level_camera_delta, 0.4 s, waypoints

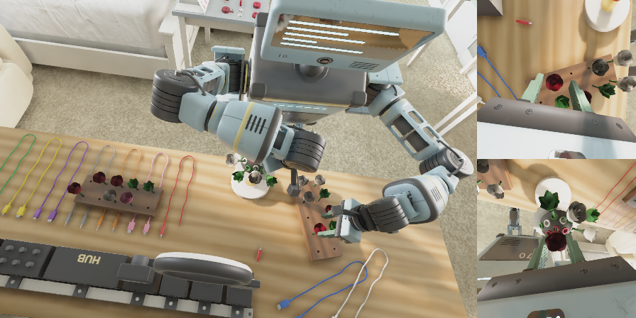R 132 608 365, -18 88 43, -91 2 -42, 36. L 320 746 218, -38 92 12, 34 2 94, 51. Base. Camera 880, 6 86 51, 100 -7 0

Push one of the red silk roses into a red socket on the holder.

R499509504500500499496 L500500500 B500500500
